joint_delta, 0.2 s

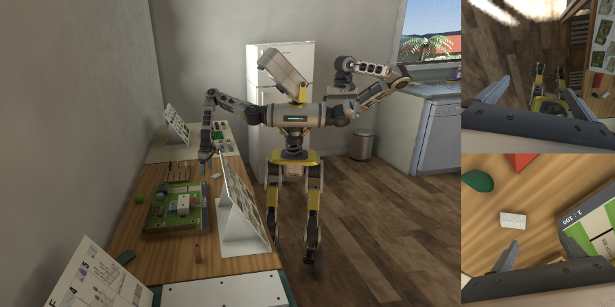R joints 60 123 -93 131 -101 59 -73, 165 -480 851, 0 -7 -100, 100 -10 1, 79. L joints 155 46 -110 110 141 -103 62, 289 182 1208, 0 0 -100, 0 -100 0, 110. Torso joints 387. Base. Camera 1501 10 1540, -89 -23 -39, -23 97 -5

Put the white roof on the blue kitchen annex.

R494541433537486442510500 L500499500498500500499500
